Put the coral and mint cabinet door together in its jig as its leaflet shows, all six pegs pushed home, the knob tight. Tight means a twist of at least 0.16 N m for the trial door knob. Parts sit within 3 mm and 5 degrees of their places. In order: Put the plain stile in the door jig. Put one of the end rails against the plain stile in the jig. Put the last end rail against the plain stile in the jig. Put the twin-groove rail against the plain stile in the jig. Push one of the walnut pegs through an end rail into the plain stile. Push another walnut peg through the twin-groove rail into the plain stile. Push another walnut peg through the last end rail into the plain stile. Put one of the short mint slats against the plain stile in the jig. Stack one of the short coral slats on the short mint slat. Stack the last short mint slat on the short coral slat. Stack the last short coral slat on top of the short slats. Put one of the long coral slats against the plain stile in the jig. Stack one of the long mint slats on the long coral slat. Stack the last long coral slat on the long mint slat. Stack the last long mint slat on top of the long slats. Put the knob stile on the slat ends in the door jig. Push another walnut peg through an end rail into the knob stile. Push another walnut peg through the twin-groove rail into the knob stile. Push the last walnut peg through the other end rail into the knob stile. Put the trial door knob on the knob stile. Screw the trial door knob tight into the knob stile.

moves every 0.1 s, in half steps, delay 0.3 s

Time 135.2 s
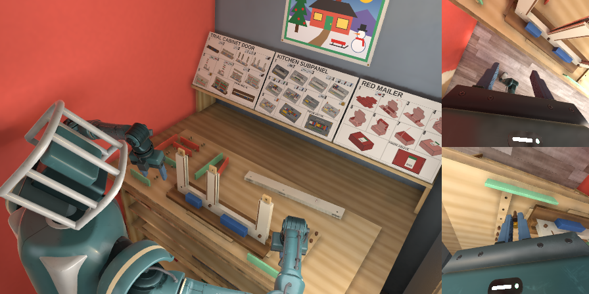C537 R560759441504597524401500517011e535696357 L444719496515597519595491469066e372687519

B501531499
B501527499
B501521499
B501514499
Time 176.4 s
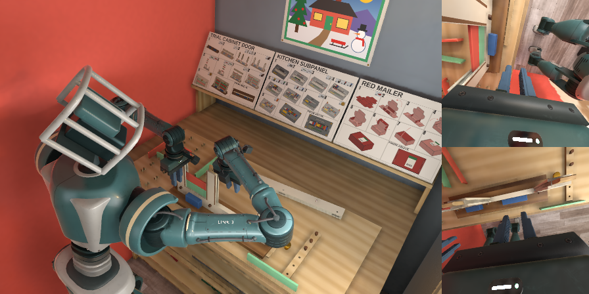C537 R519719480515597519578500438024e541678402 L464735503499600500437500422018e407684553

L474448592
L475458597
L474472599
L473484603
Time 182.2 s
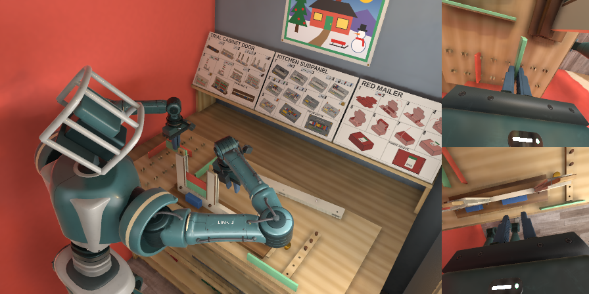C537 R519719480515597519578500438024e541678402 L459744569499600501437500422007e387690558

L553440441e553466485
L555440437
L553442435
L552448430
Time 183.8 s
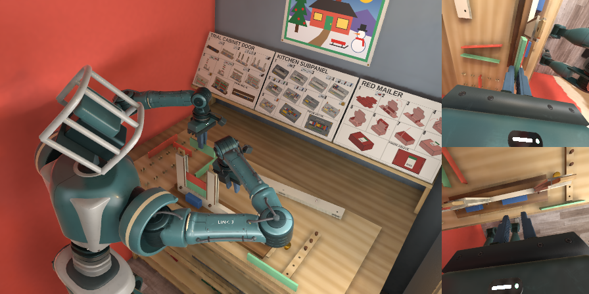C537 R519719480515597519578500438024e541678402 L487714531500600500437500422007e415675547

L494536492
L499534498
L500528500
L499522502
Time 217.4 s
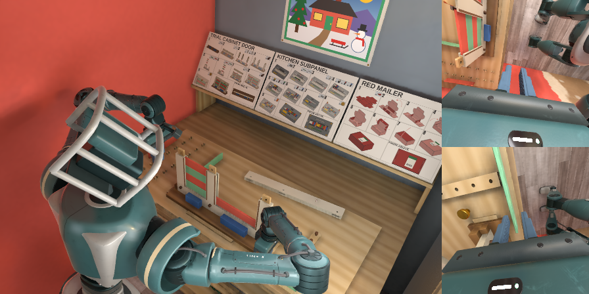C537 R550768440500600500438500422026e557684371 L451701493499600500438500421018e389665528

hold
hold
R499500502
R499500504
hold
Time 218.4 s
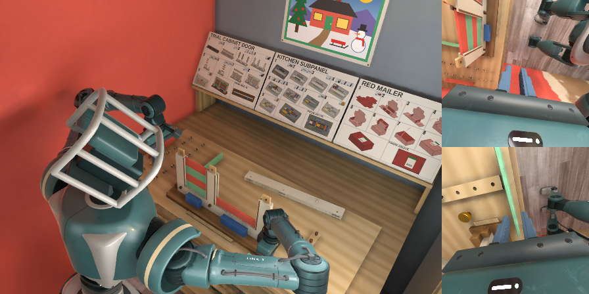C537 R550768440500600500438500422026e557684372 L451700493499600500438500421018e389665528

R505534504500502500500
R502530501
R500530500
R500518500
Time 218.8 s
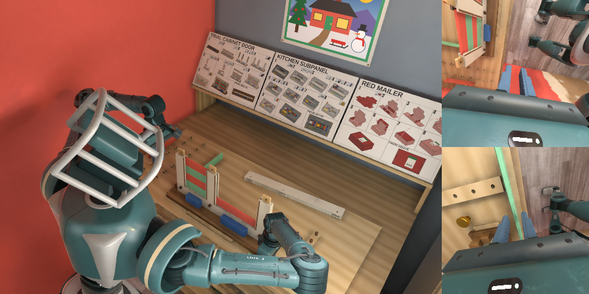C537 R552775441501600500437501423026e557686375 L451700493499600500438500421018e389665528

hold
hold
R500500500500500500474
hold
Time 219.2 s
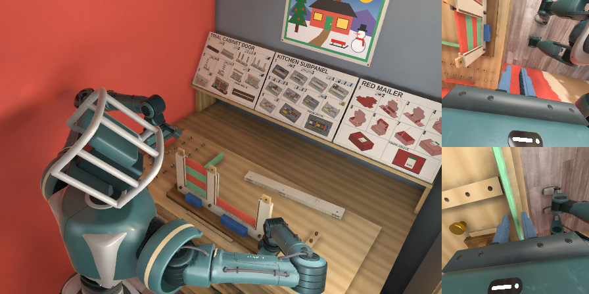C537 R552780441501600500436501423026e558688376 L451700493499600500438500421018e389665528

hold
hold
hold
hold
R500498500
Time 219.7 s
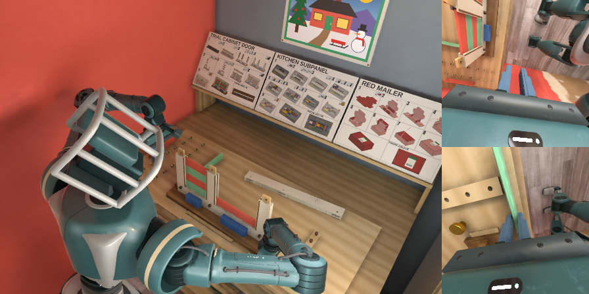C537 R552780441501600500436501423008e558688376 L451700493499600500438500421018e389665528

R500488500
R500478500
R500466500
R501456498e498478485
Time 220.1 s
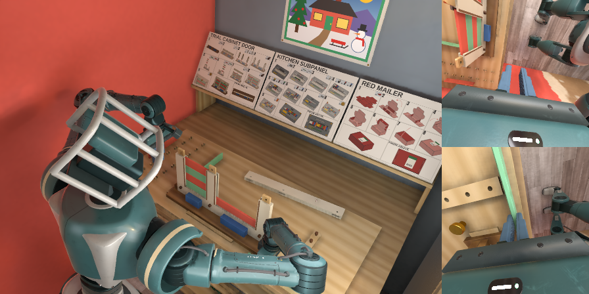C537 R552779441501600500436501423007e558688376 L451700493499600500438500421018e389665528

R500448500
R500450500
R500470500
hold
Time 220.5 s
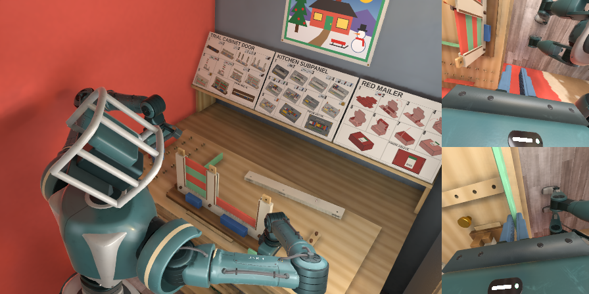C537 R552770441501600501436501423007e557684373 L451700493499600500438500421018e389664528

R500500500
hold
R500494500
R500462500
R499428502
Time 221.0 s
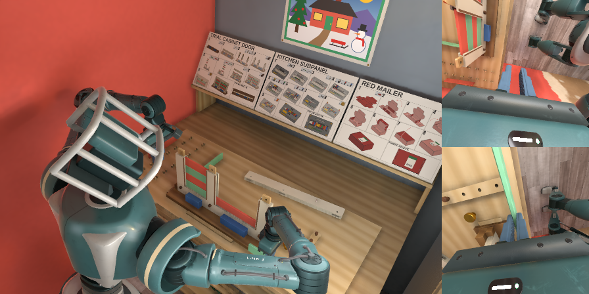C537 R552766441500600500436500423007e557683372 L451700493499600500438500421018e389664528

R498406506
R497400510e495466496
R495396517498500499500e496460507
R491400524e497462518
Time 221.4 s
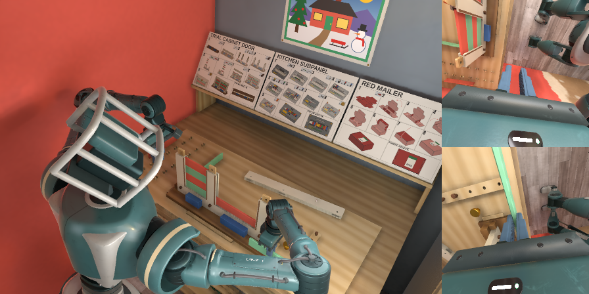C537 R552753442500600501436501423007e556680369 L451700493499600500438500421018e389664528

R488402534e497460530
R485406543e496458543
R480416552e494458555
R477420564e490458566
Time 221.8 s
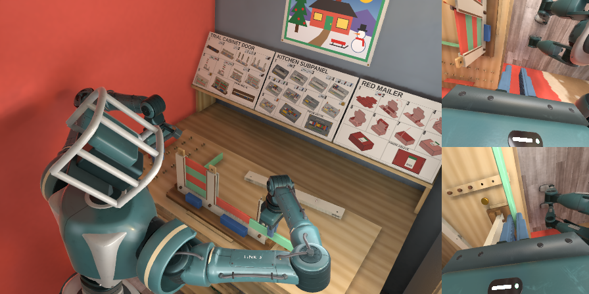C537 R550731447500600500436501423007e555671372 L451700493499600500438500421018e389664528

R474430574e486458573
R469442581
R468454586
R466464592
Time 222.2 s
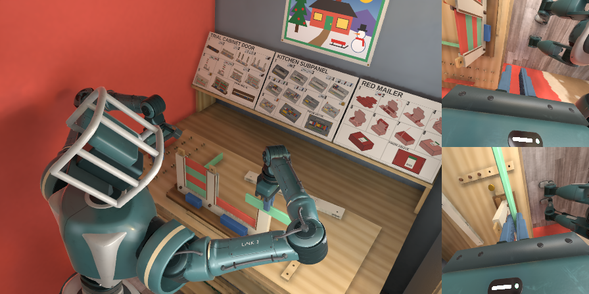C537 R545713460500600500436500423007e554662386 L451700493499600500438500421018e389665528

R463478595
R462490599e458488596
R462504597e455496593
R463518593e454508591
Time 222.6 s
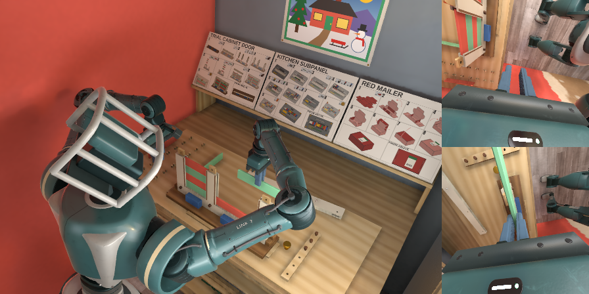C537 R538705479500600500436500423007e548657406 L451700493499600501438500421018e389664528

R472538577502498501500e463520574
R481548557
R491534531
hold
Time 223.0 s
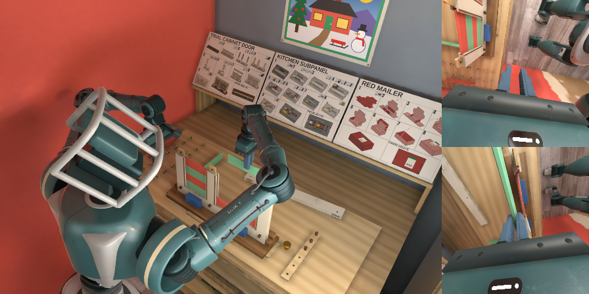C537 R530709499500600500437500423007e538658425 L451700493499600500438500421018e389665528

hold
hold
R500500500
hold
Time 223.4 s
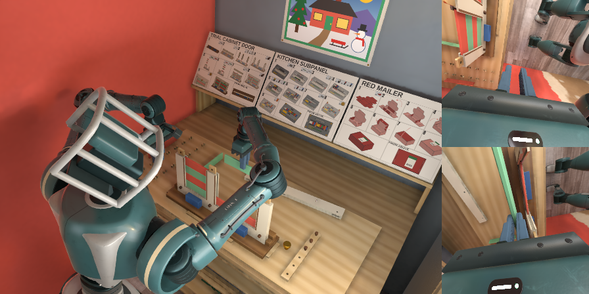C537 R529713503500600501437500423007e537661428 L451700493499600500438500421018e389665528

R491500489
R474502469500502500500
R466508460
R469520464500502500500
R482530478
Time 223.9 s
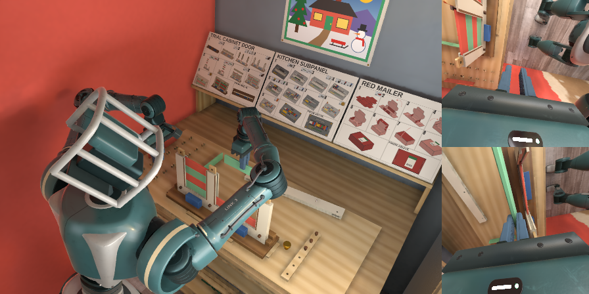C537 R526713500500600501436500423007e538660426 L451700493499600500438500421018e389665528

R492536491500500500500e506506495
R498534499
R498526499
R500522500
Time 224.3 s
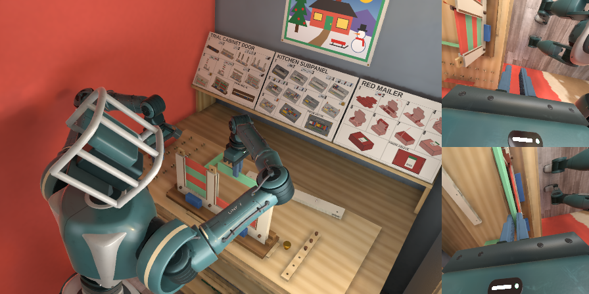C537 R522719495500600501436501423007e541661422 L451700493499600500438500421018e389665528

R500520500
R500516500
hold
hold
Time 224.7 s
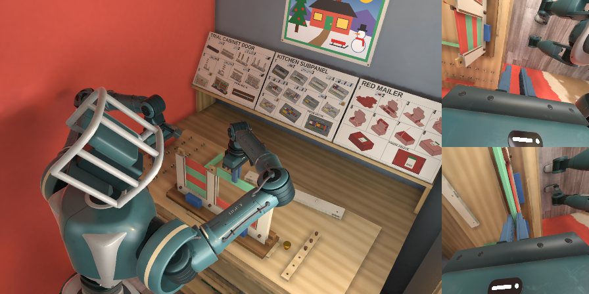C537 R522724495500600501436501423007e542663423 L451700493499600500438500421018e389665528

R500500500
hold
R500514500
R500540500
R500560500
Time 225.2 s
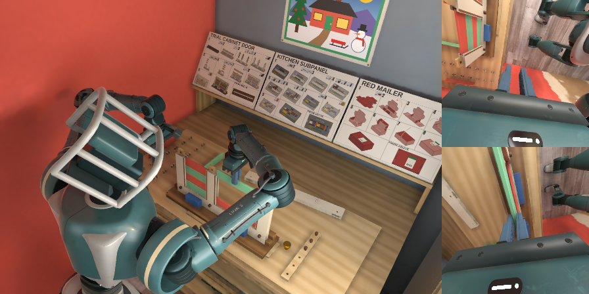C537 R522725495500600501436501423007e542663423 L451700493499600500438500421018e389665528

R500566500e505524506
R500564500
R500564500
R500558500
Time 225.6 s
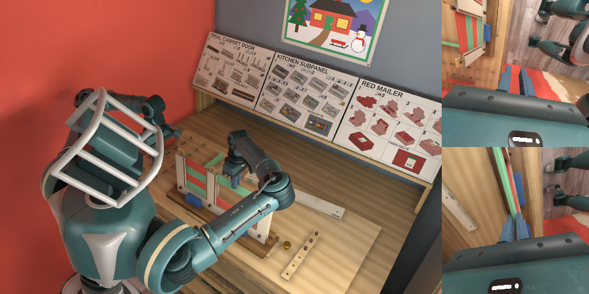C537 R522734495500600501436501423007e543668424 L451700493499600500438500421018e389664528

R501548498
R501536498
R501526498
R501516498
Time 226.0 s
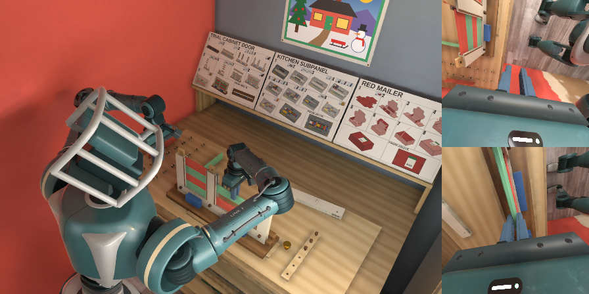C537 R522748495500600501436501423007e543675426 L451701493499600500438500421018e389664528

hold
R502502499
hold
hold
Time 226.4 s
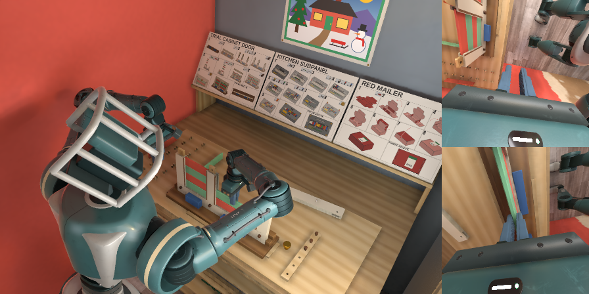C537 R522752495501600501436501423007e543677426 L451700493499600500438500421018e389664528

R501500498500500500511
hold
hold
R500500500
R500480500e499484498
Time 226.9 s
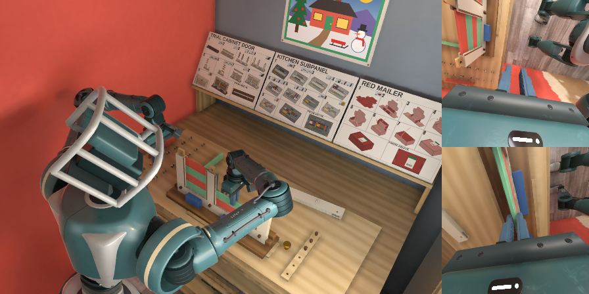C537 R522753495501600501436501423017e543677426 L451700493499600500438500421018e389664528

R502446501e498468493
R502422494e501456484
R500416479
R501422456
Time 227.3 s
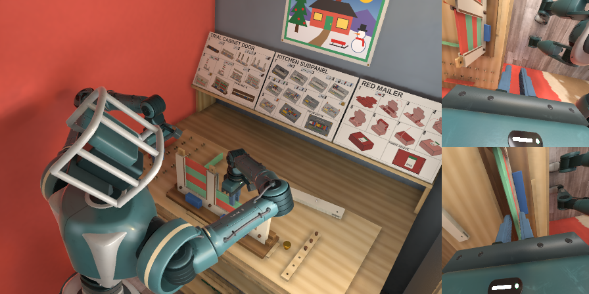C537 R522747495501600501436501423018e543673425 L451701493499600500438500421018e389665528

R500434431
R500442418
R501442415e522466421
R501444415e519470418
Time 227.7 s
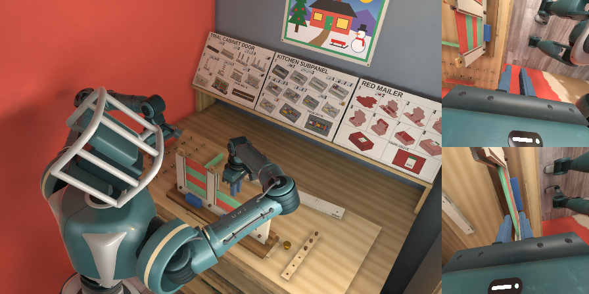C537 R522731486500600501436501423018e547665416 L451700493499600500438500421018e389665528

R501446415e514476419
R501444413
R501444413
R501444413498500499500
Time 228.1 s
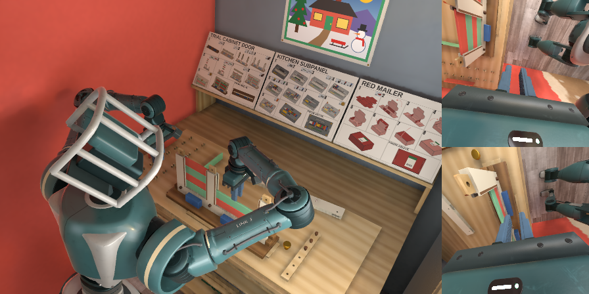C537 R521717466500600502436502423018e551659398 L451701493499600500438500421018e389665528

R501444415
R500448418
R501454427
R501466448e494498452
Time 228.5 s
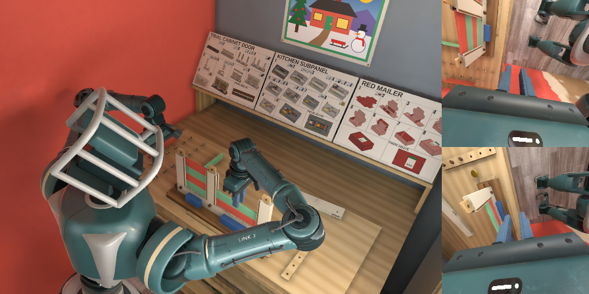C537 R521705447500600502436502423018e552657380 L451700493499600500438500421018e389665528

R501484477
R500496494
hold
hold
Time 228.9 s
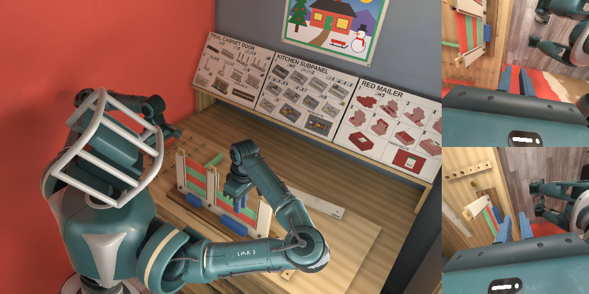C537 R521700438500600502436501423018e551657370 L451700493499600500438500421018e389665528

B504500500
R499500502 B515500499
B530499498
B544498498
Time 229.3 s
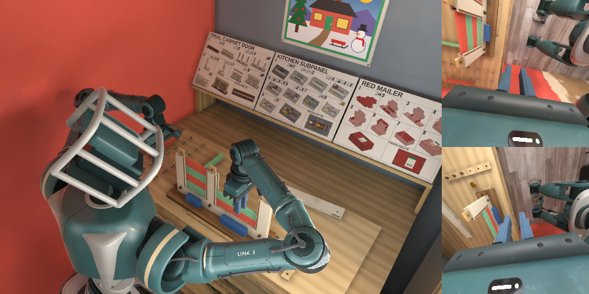C537 R521699438500600501436501423018e551657370 L451700493499600501438500421018e389665529

B554498498
B558498497
B556498497
B549498498
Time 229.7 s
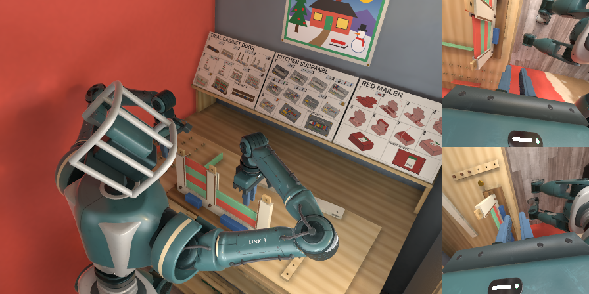C537 R532700451500600501435501424018e562657382 L463700506499600501438500422018e401665542

B539499498
B525499499
hold
hold
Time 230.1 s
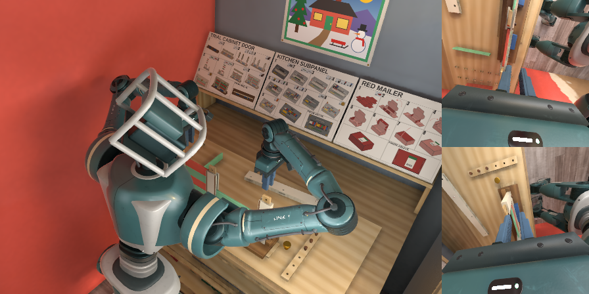C537 R547700467500600501435501424018e576657398 L478701522499600500437500422018e416665558

hold
hold
hold
hold
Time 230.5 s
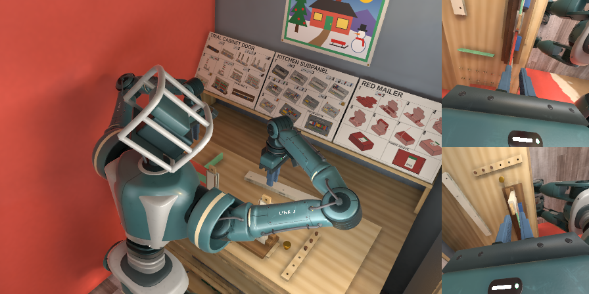C537 R548699468500600501435501424018e577657399 L479700523499600501437500422018e417665560

hold
L502514534500488500508
L505530573500474500500
L503540593500466500500
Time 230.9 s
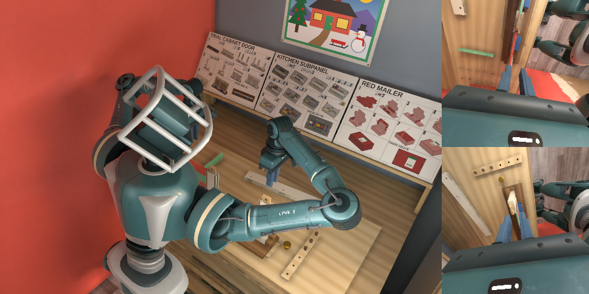C537 R548700468500600501435501424018e577657399 L479700523499600500437500422018e417665560

L502542599500464500500
L502544599501464498500
L499546600502464499500
L495546599502464501500e481520501
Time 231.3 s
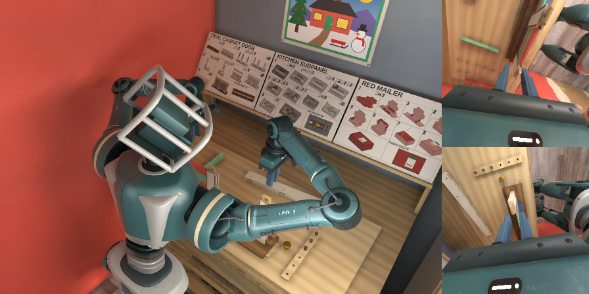C537 R548700468500600501435501424018e577657400 L480709544499600500459499409026e411671561

L491546598500462500500e479518500
L488550595501462498500e485518500
L484552595502464499500
L480552594502464499500
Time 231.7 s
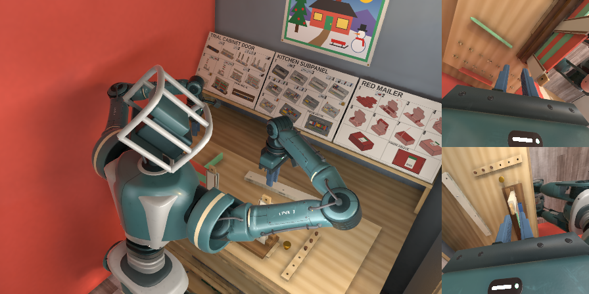C537 R548700468500600501435501424018e577657400 L479718562499600499482499402026e406676562

L477552591502462499500
L471556587502462501500
L468558586500464500500
L462558583501464498500
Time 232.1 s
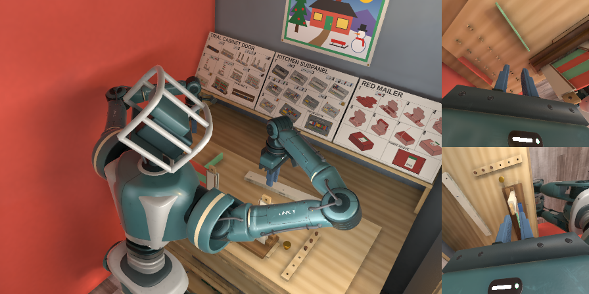C537 R548700468500600501435501424018e577657400 L475729582500600500509500400026e404681562

L457558579502464499500
L450560575502464501500e496518501
L446562569500462500500e496516499
L439562563501462498500
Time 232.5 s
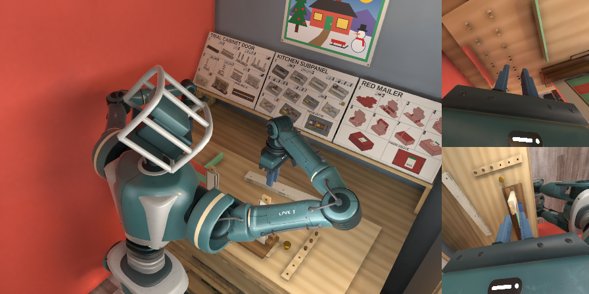C537 R548700468500600501435501424018e577657400 L466743602500600500539500408026e403686562

L433564557502464499500
L428562551502464501500
L424560544500464500500
L427556534500466500500
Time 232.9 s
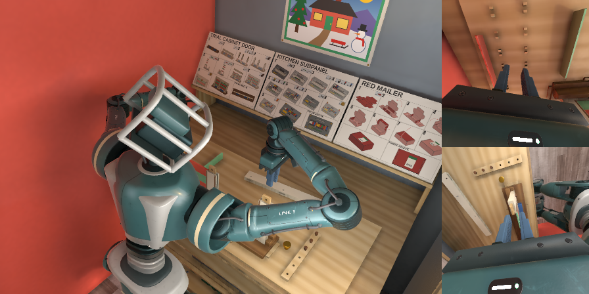C537 R548700468500600501435501424018e577657400 L453757615500600500562500422026e402691561

L436548527502472501500
L462526516502482501500
hold
L500500500
